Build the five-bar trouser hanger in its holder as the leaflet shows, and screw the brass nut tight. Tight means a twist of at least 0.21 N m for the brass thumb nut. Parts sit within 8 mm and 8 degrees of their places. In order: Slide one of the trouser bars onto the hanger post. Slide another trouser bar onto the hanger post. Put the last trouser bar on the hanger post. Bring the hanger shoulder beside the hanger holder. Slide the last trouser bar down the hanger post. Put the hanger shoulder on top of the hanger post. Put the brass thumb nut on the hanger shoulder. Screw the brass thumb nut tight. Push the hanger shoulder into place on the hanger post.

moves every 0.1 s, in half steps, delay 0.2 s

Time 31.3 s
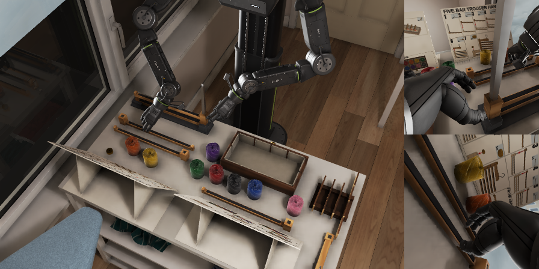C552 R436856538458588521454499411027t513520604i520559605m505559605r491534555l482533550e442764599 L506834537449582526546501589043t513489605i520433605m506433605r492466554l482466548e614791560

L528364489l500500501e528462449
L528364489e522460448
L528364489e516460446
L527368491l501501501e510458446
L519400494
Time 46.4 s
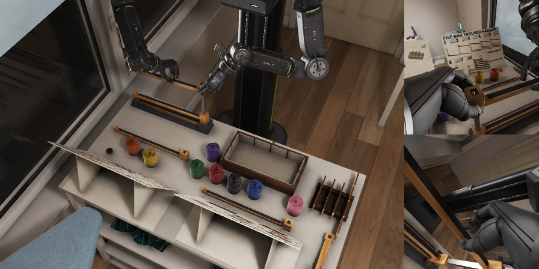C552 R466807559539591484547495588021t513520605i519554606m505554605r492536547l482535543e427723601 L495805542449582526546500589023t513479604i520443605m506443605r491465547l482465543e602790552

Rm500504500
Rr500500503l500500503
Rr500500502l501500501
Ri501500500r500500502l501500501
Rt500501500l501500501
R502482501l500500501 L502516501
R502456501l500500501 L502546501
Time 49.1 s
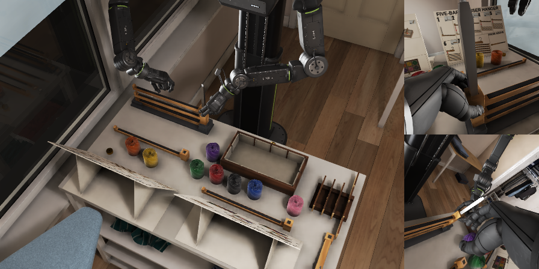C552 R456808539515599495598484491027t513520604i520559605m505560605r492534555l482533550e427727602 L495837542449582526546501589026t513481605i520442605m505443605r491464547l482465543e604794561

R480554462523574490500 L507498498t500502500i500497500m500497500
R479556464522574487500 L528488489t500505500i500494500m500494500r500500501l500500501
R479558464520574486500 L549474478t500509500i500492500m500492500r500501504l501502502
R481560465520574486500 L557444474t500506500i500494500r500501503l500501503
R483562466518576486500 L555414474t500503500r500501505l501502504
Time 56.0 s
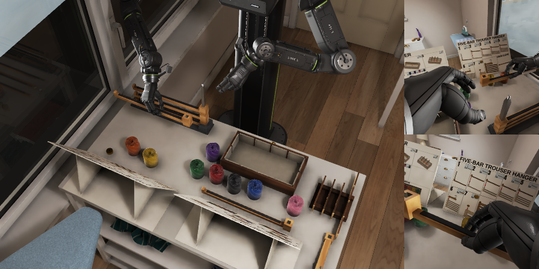C552 R453816531538588471448494415011t513526604i519550605m505550605r491535547l482535543e423749629 L515791533449582526546500589042t513488605i520433605m505433605r491466555l482468550e621776543

R538388581502496494500
R544398587503494497500
R549416591504494500500
R551440592506494502500
R543464574503494503500
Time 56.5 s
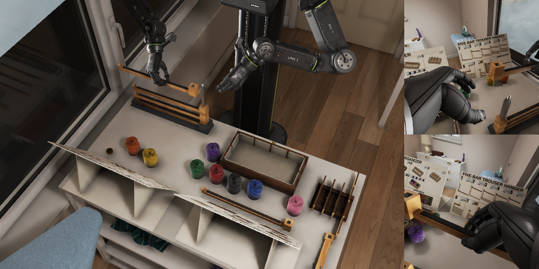C552 R463792550540588473450496413011t513526604i519550605m505550605r491536547l482535543e420737645 L515791533449582526546500589042t513488605i520433605m505433605r491466555l482468550e621776543

R528482545
hold
hold
hold
R501498503
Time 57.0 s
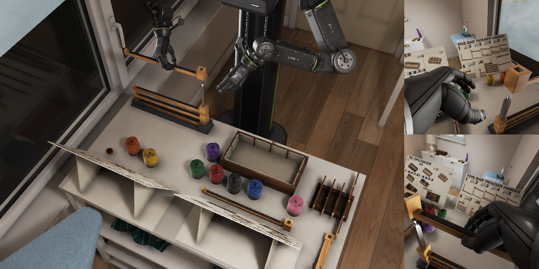C552 R467789558540588475452497412011t513526604i519550605m505550605r491536547l482535543e420735651 L515791533449582526546500589042t513488605i520433605m505433605r491466555l482468550e621776543

R503500503 L500500504
R505512504500500506500 L485508511
R506526502498502512500 L468518518
R504532500498502512500e500516478 L455524524e451532505
R504530500499502508500 L450528526
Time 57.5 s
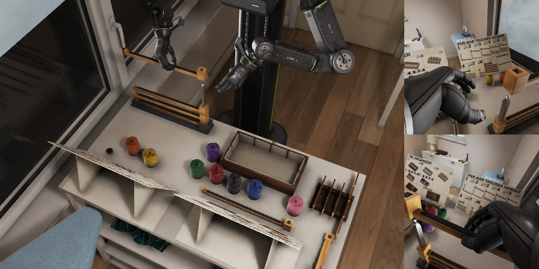C552 R467792558536590475452495412011t513526604i519550605m505550605r491536547l482535543e420736650 L511792534449582526546500589042t513488605i520433605m505433605r491466555l482468550e619778543

R502524501 L451526527
R503522503 L457522524
R503520503499500502500 L464516523
R503518503 L470510518
R504520501 L475506516
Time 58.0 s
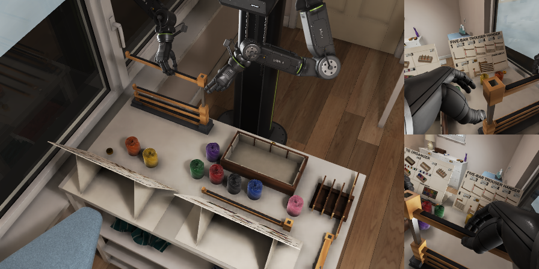C552 R467797558534590474452493413011t513526604i519550605m505550605r491536547l482535543e420738648 L502797539449582526546500589042t513488605i520433605m505433605r491466555l482468550e608785546

R502518501 L478502513
R502512501 L478502513
L481502512
L488502510
hold
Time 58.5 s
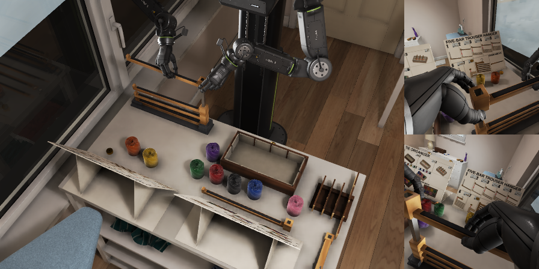C552 R467801557533591474452493413011t513526604i519550605m505550605r491536547l482535543e421740647 L496798542449582526546500589042t513488605i520433605m505433605r491466555l482468550e602787547

hold
L502498501
hold
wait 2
Lt500497500i500503500m500503500
Rt500516495m500493497r500501500 Lt500495500i500505500m500505500
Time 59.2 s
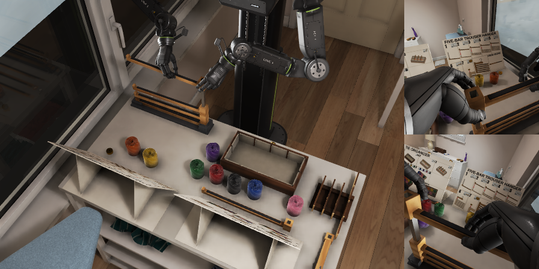C552 R467801558533591474452493413011t513526604i519550605m505550605r491536547l482535543e421740647 L495799542449582526546500589042t513488605i520433605m505433605r491466555l482468550e601788547

Lm500505500
Lt500495500i500505500m500505500
Lt500496500i500505500m500505500
Lt500496500m500505500
Lt500495500i500504500m500505500
Lt499500500i500504500m500505500
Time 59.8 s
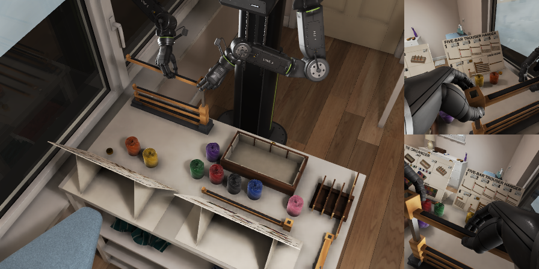C552 R467801558533591474452493413011t512526604i519550605m506550605r492536547l482535543e421740647 L495799542449582526546500589028t513482605i520441605m505441605r491466555l482468550e601788547

Li500505500m500500499
Lt500496499i499500500m500501499
Lt501488498i500501500m500503499r500500499
Lt501482495i499504498m500507498r500500497l501499498
R504500501 L504500501t501481495i499508498m499509497
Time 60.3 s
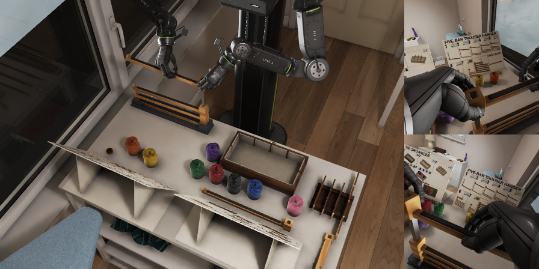C552 R467801558533591474452493413011t512526604i519550605m506550605r492536547l482535543e421740647 L495799542449582526546500589026t513482605i520444606m505443605r491466555l482468550e601788547

R504508501 L504508501t501483495
R504516501 L504516501m499510497r500500498l501500498
R504520501 L502522501r500500498
R504522501 L502524501r500500498l500500498
R504524501 L502524501
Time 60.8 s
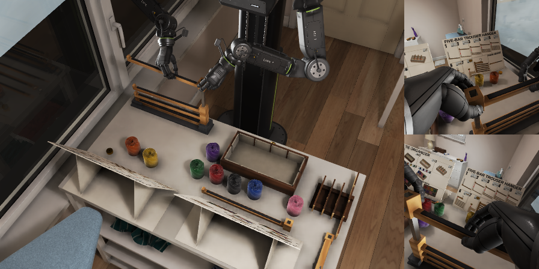C552 R467802557533591474452493413011t512526604i519550605m506550605r492536547l482535543e421741647 L496800542449582526546501589023t513479604i519444605m505444605r492466552l483467547e602788548

R502522501 L504522501r500500498l500500498
R502516501 L504516501
hold
Lr500499498l500499499
hold
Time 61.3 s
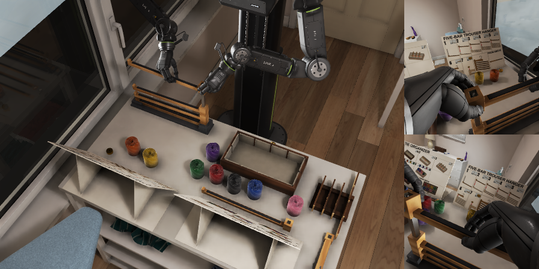C552 R467807557533591474452493413011t512526604i519550605m506550605r492536547l482535543e421743646 L496805542449582526546501589023t512480604i519444605m505444605r492466549l482467544e603789550

hold
R504498501t500508498i500496499m499497499
Rt499500500i500499500m500499500
Rt500499500i500501500m500501500
Rt500499500i500502500m500502500
Rt500499500i500502500m500503500
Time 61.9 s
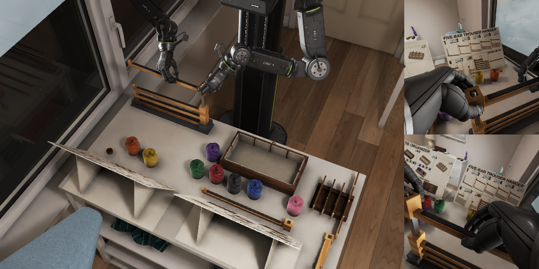C552 R467807557533591474452493413014t512524605i519551605m506550606r492536547l482535543e421743646 L496805542449582526546501589023t513480604i519444605m505444605r492466548l482466544e603789550

Rt500498500i500503500m500503500
Rt500492500i500509500m500510499r500498502l500500502
Ri500509500r500499503l500499503
Rr500498506l501498503
Rr500500504l500499504
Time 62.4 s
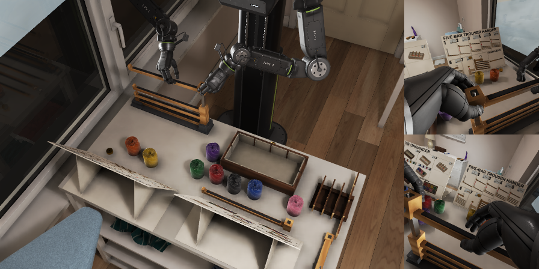C552 R467807558533591474452493413031t512517605i519560605m506561605r492535549l482534545e421743646 L495805542449582526546500589023t513480604i519444605m505444605r492466548l482466544e603789550

Rr500500502
Rr500500502l500500503
R502484501 L504514501e504498500
R502460501 L504542501e508502507
R496444483r500500502 L504568501e511506515
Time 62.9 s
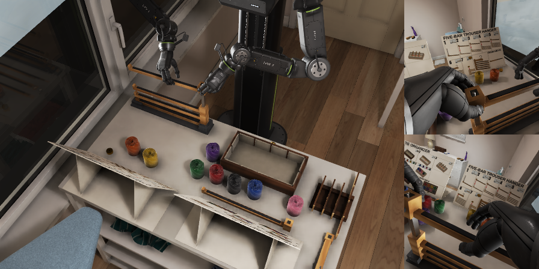C552 R467806557533591474452493413034t512516605i519562605m506563605r492534554l482533549e421743646 L495806542449582526546501589023t513480604i519444605m505444605r492466548l482466544e603789550

R481444454501500503500 L504580501
R466456425502500507500 L502578501
R455472404503500510500e495490428 L502568501
R450486394502500511500e500494416 L503554499
R450492389502502511500e504496412 L504536501
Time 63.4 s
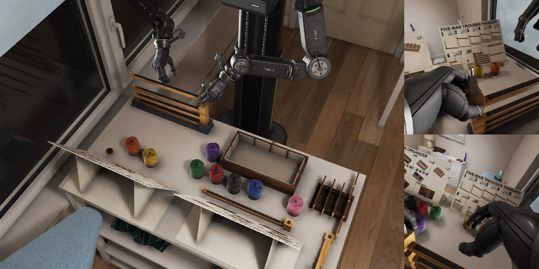C552 R462797547531592475452492413034t512516605i519562605m506563605r492534556l482533550e420739640 L495821542449582526546501589023t513480604i519444605m505444605r492466548l482466544e605791554

R459494410500502511500e507500426 L504522501t500483496m500510496r500499499l500499499
R478496445
R491496478
hold
hold
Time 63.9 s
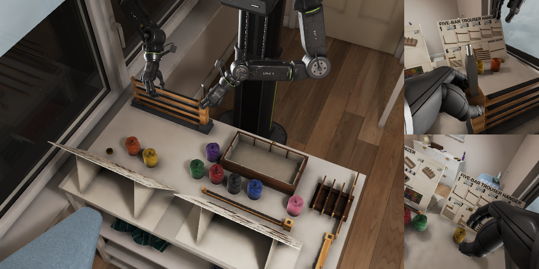C552 R454797531525594476452491413034t512516605i519562605m506563605r492534556l482533550e421739627 L496825542449582526546501589023t513480605i519444605m505445605r492465547l482465543e605791555

hold
hold
hold
R504500501
hold
hold
R503500499
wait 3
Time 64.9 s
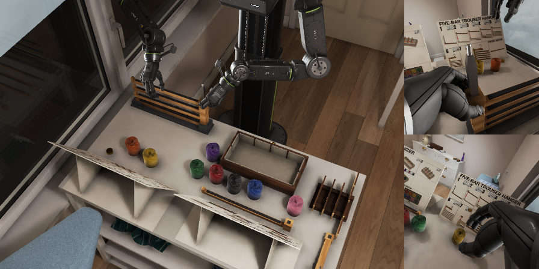C552 R454797530525594475452490413034t512516605i519562605m506563605r492534556l482533550e421739627 L496825542449582526546501589023t513480605i519444605m505445605r492465547l482465543e605791555

L502500501
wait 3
R486498465502502505500t501502500i501498500m500499500 Lt499485496i500506498m500508497r500499500
R467498428502502511500t501503500i500499500 Lt500494499i500503499m500503499
R456498400503504514500t501509498i500496499m500496499r500500499l500500499 Lt500501500i500499500m500499500r500501500
R453498392503504516500t500501500i500499500m499500500r500499500l500500501e526498409 Lt500501500r500501500
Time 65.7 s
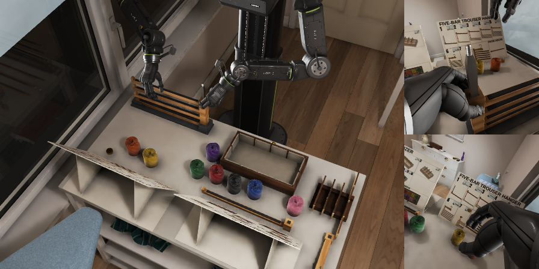C552 R450797523522595476452489413031t513518605i520560605m506562605r492534556l482533550e421739623 L496825542449582526546501589024t513481605i520444605m506444605r492464547l482465543e605791555

R455498398503504516500t500506499i500496500m500497500r500500499l501500500e528494414 Lt500502500i500498500m500498500
R461496410501504515500t500498501i500500501m500499501r500500501l500500501e530494421 L506496500t500502500i500497500m500498500
R473494441t500503500i500498500m500498500r500500499e522496446 L525488490t500504500i500495500m500495500
R488496470499502508500t500497501i500502500m500500501r500500501 L545482476t500508499i500491500m500491500r500502502l500501501
Rm500501500 L553474456495508496500t500505500r500501505l500502505
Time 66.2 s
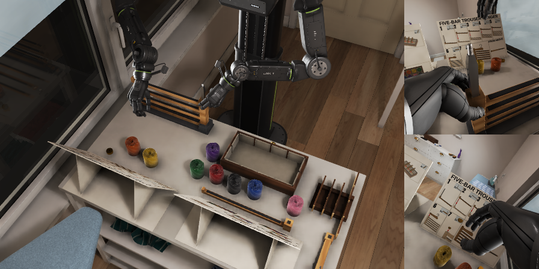C552 R442797505513597478451487414024t513522604i520558606m505559605r492534555l482533550e426738606 L497825542449582526546500589031t513484605i520440605m505441605r492465547l482465543e606791555

L547468439488518491500r500501504l500501503
R502498501 L526466424483526487500r500500503l500500504
L508468422480530484500t500499500r500499503l501501503
Rm500499500 L495472423479534483500r500500504l501501503
L490474426477534483500r500500502l500500501
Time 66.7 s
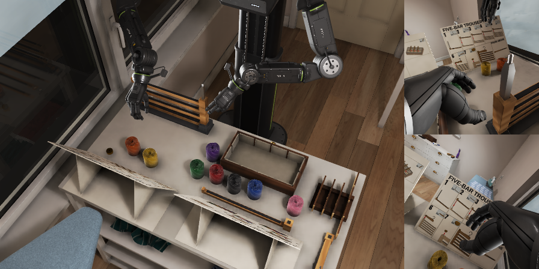C552 R441797504511597478451486414027t513520605i520560605m505560605r492534556l482533550e427738605 L504820529458587525557504582043t513489605i520433605m505433605r492466552l482467548e612781543

L489474427474534484500r500500502l500500501
L488474429474534484500
L488476431473536486500
L488476431473536486500
L488478431473534488500
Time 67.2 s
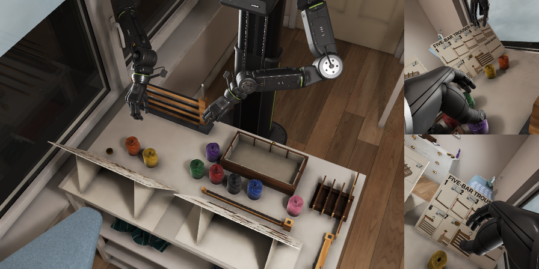C552 R441797504511597477451486414027t513520605i520560605m505559605r492534556l482533550e427738605 L502815511476596516579510561043t513489605i520433605m505433605r492466556l482467550e606770529

L489478434472534489500e469450458
L488478436472534489500
L490478436472534489500
L489480438471534491500
L489480438471534491500
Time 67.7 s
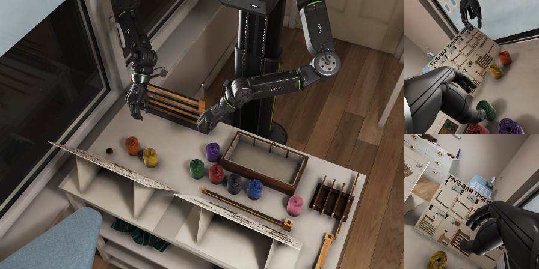C552 R441797504511597478451486414027t513520605i520560605m505559605r492534556l482533550e427738605 L499811498485599503591513539043t513489605i520433605m505433605r492466556l482467550e600760521

L489480438469534492500
L491480439469534492500
L491480439468534494500
L490480441468534494500
L492482441467534496500
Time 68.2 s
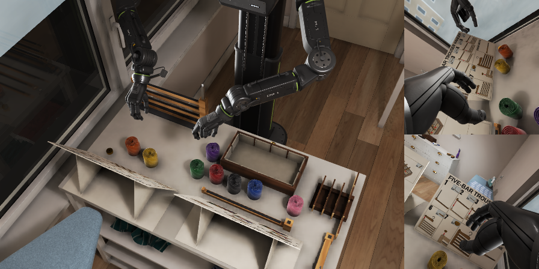C552 R441797504511597478451486414027t513520605i520560605m505559605r492534556l482533550e427738605 L497807484489598484598513512043t513489605i520433605m505433605r492466556l482467550e594753517

L492482441467532496500
L494482442467532496500
L494482442467532498500
L494484442466532500500
L493484444466532500500
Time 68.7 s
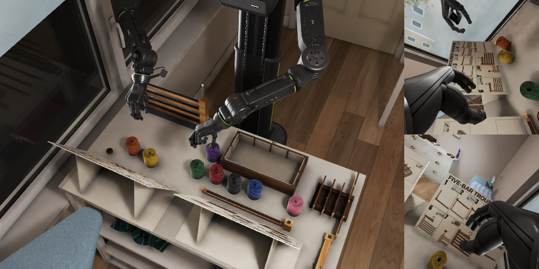C552 R441797504511597478451486414027t513520605i520560605m505559605r492534556l482533550e427738605 L495804470485593465598510485043t513489605i520433605m505433605r492466556l482467550e588751516

L496484443463530501500
L495484445463530501500
L497486445463528503500
L498486450464526504500
L498490465473518503500
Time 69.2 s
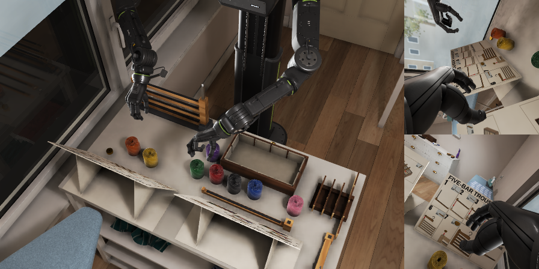C552 R441797504511597478451486414027t513520605i520560605m505559605r492534556l482533550e427738605 L493800457475581448592504461043t513489605i520433605m505433605r492466556l482467550e580752517

hold
hold
hold
hold
hold
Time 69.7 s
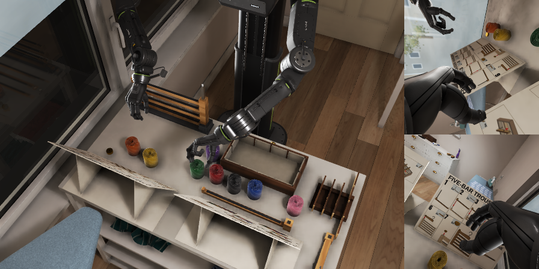C552 R441797504511597477451486414027t513520605i520560605m505559605r492534556l482533550e427738605 L492799452469574441589500454043t513489605i520433605m505433605r492466556l482467550e577752517

hold
hold
L502496505
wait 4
B500504500
B501511500
